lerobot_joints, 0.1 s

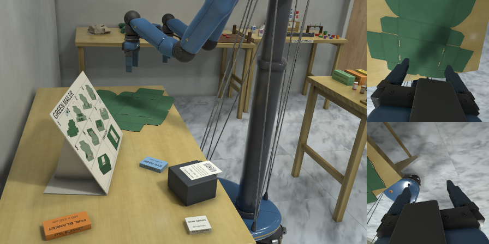R joints 37 15 92 0 -108 -37, 438 -483 131, 0 0 -100, 0 -100 0, 94. L joints -29 27 86 0 -113 29, 521 -32 191, 0 0 -100, 0 -100 0, 94. Torso joints 750. Base. Camera 55 1596 671, 11 -91 -41, -99 -15 6
{"right_j1.pos": 36.7, "right_j2.pos": 15.4, "right_j3.pos": 92.3, "right_j4.pos": 0.0, "right_j5.pos": -107.7, "right_j6.pos": -36.7, "right_grip.pos": 100, "left_j1.pos": -29.3, "left_j2.pos": 26.9, "left_j3.pos": 85.7, "left_j4.pos": 0.0, "left_j5.pos": -112.6, "left_j6.pos": 29.3, "left_grip.pos": 100, "t1.pos": 749.6, "forward.pos": 0.0, "left.pos": 0.0, "turn_left.pos": 0.0}

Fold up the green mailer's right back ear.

{"right_j1.pos": 36.8, "right_j2.pos": 15.4, "right_j3.pos": 92.3, "right_j4.pos": 0.0, "right_j5.pos": -107.7, "right_j6.pos": -36.8, "right_grip.pos": 100, "left_j1.pos": -29.3, "left_j2.pos": 26.9, "left_j3.pos": 85.6, "left_j4.pos": 0.0, "left_j5.pos": -112.6, "left_j6.pos": 29.3, "left_grip.pos": 100, "t1.pos": 749.6, "forward.pos": 0.0, "left.pos": 0.0, "turn_left.pos": 0.0}
